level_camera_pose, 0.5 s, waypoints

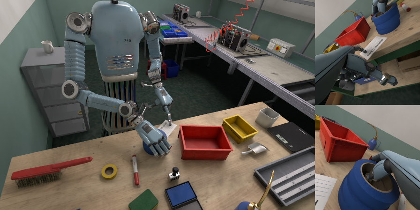R 73 669 503, 24 97 5, 69 -13 -72, 11, tips 16 77 126, 25 104 127, 6 104 127, -11 98 122, -27 102 106. L 85 693 771, -10 99 3, -59 -8 81, 84, tips 68 -22 116, 32 -184 110, 6 -63 69, -9 -58 64, -21 -58 56. Camera 1596, 5 63 78, 100 -8 0
R518667376524597505569487428011t500500500i500500500m500500500r500500500l500500500 L521673443490599503441492581084t500500500i500500500m500500500r500500500l500500500

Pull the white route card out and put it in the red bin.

R518667376524597505568487428000t501511496i499492498m500496499r500498500 L520674446488599505442489581079t500502500i488511509m500500501r500500499l501500501
